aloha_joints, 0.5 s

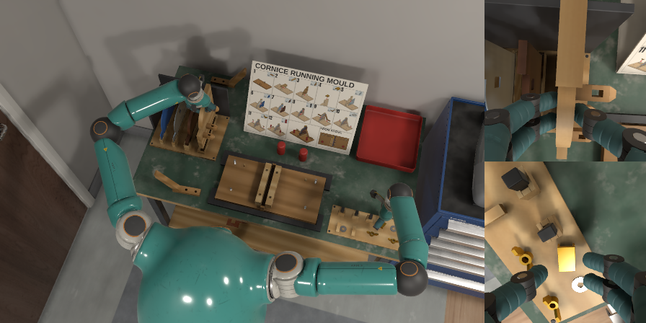R joints 92 109 -87 104 102 -69 40, 411 -504 59, 0 0 -100, 90 -44 0, 34, tips 0 -26 146, 12 25 147, -12 25 146. L joints 112 66 -69 92 -91 89 -37, 597 204 203, 26 0 -97, 2 -100 1, 9, tips 0 13 145, 12 -13 146, -12 -13 146. Torso joints 412. Base. Camera -263 -248 1718, 41 15 -90, 28 -96 -3
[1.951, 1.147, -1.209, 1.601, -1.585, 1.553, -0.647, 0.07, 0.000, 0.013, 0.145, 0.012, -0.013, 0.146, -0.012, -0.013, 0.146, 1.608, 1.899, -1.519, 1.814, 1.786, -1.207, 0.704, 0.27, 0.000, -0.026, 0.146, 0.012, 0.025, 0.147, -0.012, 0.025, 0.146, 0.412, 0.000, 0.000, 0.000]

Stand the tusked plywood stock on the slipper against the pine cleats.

[1.996, 1.097, -1.176, 1.707, -1.547, 1.588, -0.476, 0.00, 0.000, -0.009, 0.132, 0.012, 0.005, 0.138, -0.012, 0.004, 0.138, 1.607, 1.899, -1.520, 1.813, 1.786, -1.206, 0.703, 0.27, 0.000, -0.026, 0.146, 0.012, 0.025, 0.147, -0.012, 0.024, 0.146, 0.413, 0.000, 0.000, 0.000]
